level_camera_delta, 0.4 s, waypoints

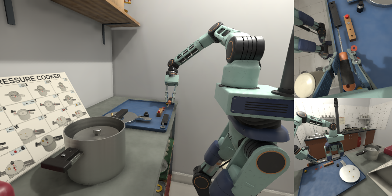R 160 253 1019, -13 83 -54, -97 0 24, 26. Base. Camera 1124, 0 23 97, 100 -2 0

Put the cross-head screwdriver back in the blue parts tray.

R500527502499500500474
